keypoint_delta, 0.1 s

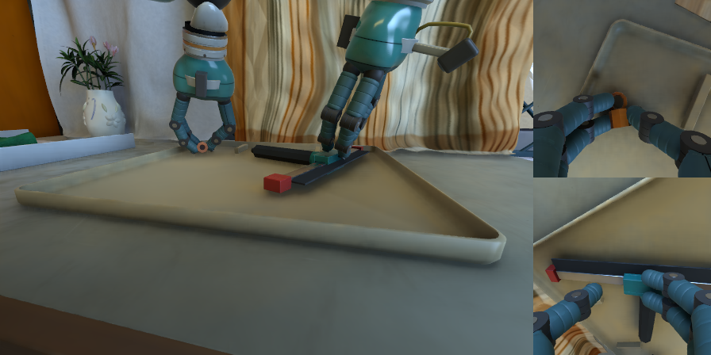R 107 36 316, -13 92 36, -61 21 -76, 36, tips 0 -27 146, 12 26 147, -12 26 147. L -115 58 420, -18 91 38, 98 14 14, 10, tips 0 12 144, 12 -16 147, -12 -15 146. Base. Head 0 16. Camera 81, 0 28 96, 100 0 0

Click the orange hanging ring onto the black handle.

R499509500509499505498504490t500500500i500500500m500519503 L500495500490499499510501501t500476487i500526487m500523489
